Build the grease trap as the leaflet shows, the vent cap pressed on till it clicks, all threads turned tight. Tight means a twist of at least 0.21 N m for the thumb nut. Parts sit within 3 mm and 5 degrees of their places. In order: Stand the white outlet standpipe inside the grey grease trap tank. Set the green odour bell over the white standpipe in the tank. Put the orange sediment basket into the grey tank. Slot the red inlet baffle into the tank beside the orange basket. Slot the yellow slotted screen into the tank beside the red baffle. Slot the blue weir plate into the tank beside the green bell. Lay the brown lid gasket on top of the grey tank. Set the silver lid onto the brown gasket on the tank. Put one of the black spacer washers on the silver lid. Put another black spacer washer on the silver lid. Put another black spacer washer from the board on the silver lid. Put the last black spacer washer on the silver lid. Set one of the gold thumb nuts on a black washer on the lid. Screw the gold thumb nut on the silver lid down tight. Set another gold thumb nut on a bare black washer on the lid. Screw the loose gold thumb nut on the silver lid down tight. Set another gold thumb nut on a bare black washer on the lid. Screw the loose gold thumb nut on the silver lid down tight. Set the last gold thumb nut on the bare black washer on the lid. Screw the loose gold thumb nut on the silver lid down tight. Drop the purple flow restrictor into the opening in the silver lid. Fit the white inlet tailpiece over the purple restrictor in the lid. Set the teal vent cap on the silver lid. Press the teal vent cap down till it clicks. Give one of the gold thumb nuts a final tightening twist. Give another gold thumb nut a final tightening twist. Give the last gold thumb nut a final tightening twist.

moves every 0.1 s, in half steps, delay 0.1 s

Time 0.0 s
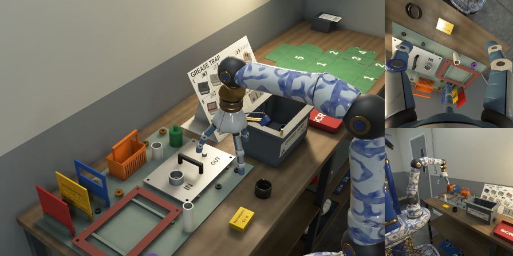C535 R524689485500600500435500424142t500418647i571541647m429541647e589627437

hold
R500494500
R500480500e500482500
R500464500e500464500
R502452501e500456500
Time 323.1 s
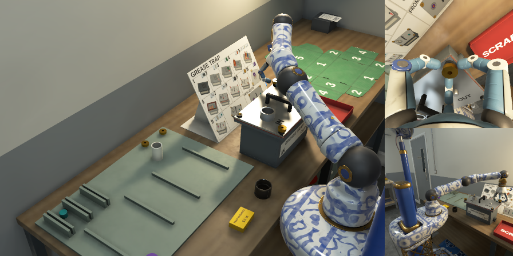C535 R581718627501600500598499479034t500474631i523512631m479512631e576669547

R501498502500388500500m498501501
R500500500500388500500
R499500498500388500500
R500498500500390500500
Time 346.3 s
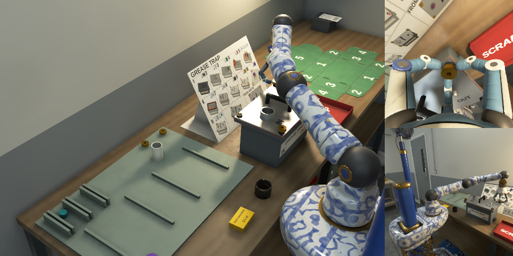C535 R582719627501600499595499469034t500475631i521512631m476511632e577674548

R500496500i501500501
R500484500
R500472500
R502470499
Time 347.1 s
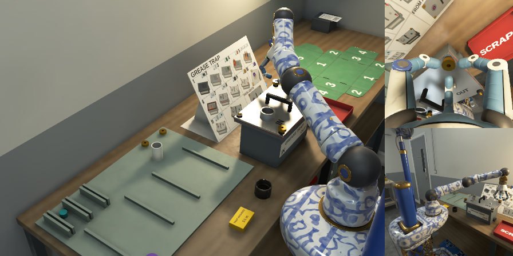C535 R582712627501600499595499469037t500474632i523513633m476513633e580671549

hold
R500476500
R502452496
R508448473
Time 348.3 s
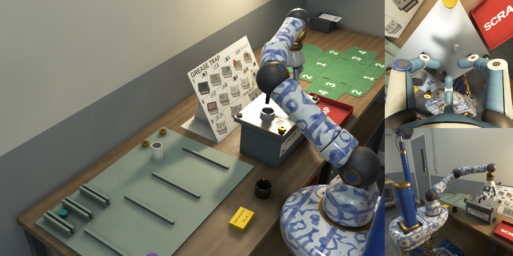C535 R588702597500600501595500468037t500474632i523513633m476513633e556653525

R515500416e466486441
R515500414e469488441
R516500415e473488443
R516500415e475488444
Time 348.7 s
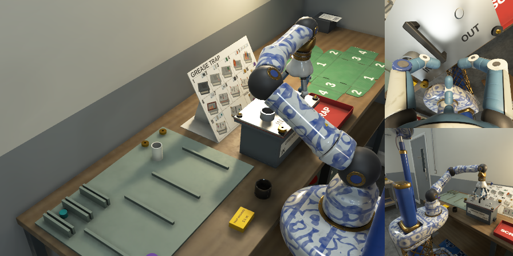C535 R591702579500600501595500469037t500474632i523513633m476513633e549649511

R518500417
R515502421
R514502426
R509500447
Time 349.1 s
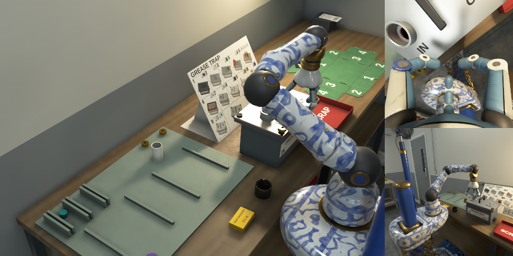C535 R594703562500600501595500468037t500474632i523513633m476513633e544646499

R506500467
R503500481
R502500486
R501500492
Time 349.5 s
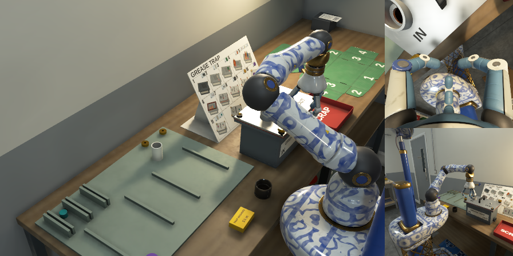C535 R595702555500600500595500468037t500474632i523513633m476513633e543646493

hold
hold
hold
R503504498498504501500
R511510492493512505500
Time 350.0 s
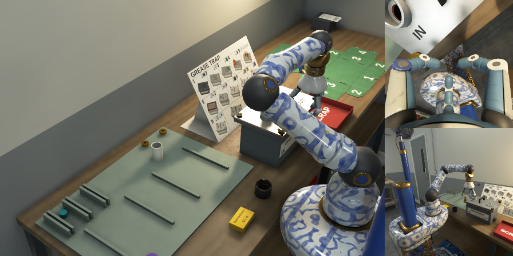C535 R595703554501600500595499468037t500474632i523513633m476513633e543646492

R523518484487524509500e523482526
R533528474480538514500e539464531
R538534461474550516500e554456538
R538536449468560517500e566448542
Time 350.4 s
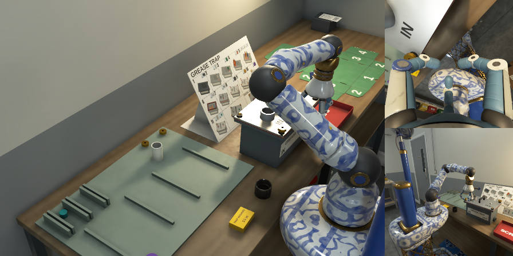C535 R601708550491599489585502448037t500474632i523513633m476513633e548642497

R535534439459568519500e584440544
R527528430453572520500e601436537
R517520422451570520500e614436523
R504510422449560518500e624436506
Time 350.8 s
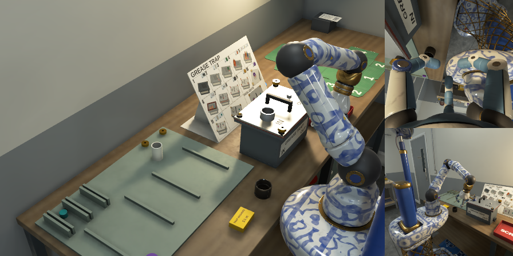C535 R606714535466589470549490414037t500474632i523513633m476513633e565629506

R493502441461528518500e618444491
R487498478487482516500e598456480
R480496514513444515500e573468471
R475494534529430514500e558476467
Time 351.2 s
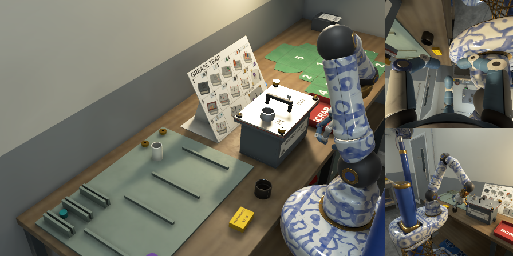C535 R604715525453576456546478414037t500474632i523513633m476513633e590617505

R477492540534432510500e551478464
R483494539532444500500e545480463
R490494539529460489500e540484462
R494490541530470484500e536486460
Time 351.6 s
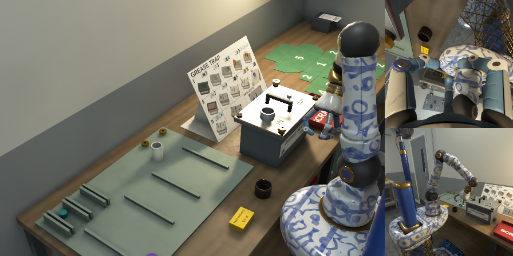C535 R601714534472585456581496441037t500474632i523513633m476513633e601613498

R491484543533474484500e529488458
R488478545534478486500e522490458
R485472545534480486500e517492461
R484470543532482487500
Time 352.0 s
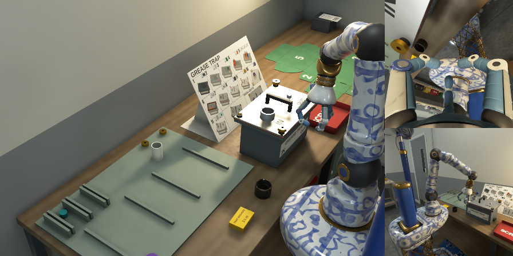C535 R599710544489596474590498457037t500474632i523513633m476513633e607610490

R484470536529486489500
R483472531525488490500
R487474526520490493500
R491482519514492495500
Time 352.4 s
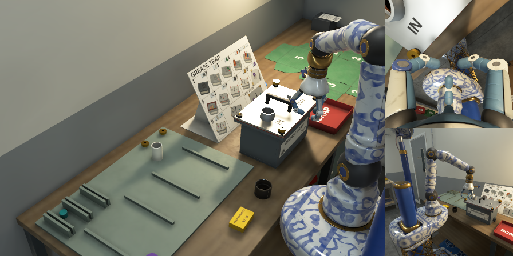C535 R596704552499600494594499466037t500474632i523513633m476513633e609609483

R494490509508496497500
R497496502504498499500
hold
R500500500
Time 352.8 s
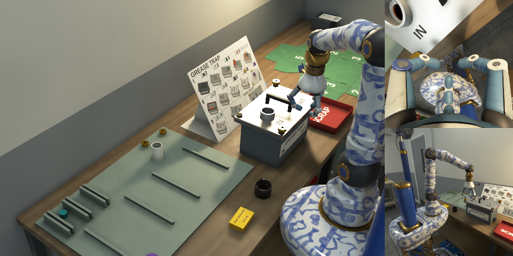C535 R595702554501600500595499469037t500474632i523513633m476513633e609609481

hold
R497500500t500497500i502501500m499501500
R480500499501500502500t500493502i506504503m494504503
R456500497505498504500t500490507i511507509m489507509
R428500494508494504500t500486513i514508513m486508513
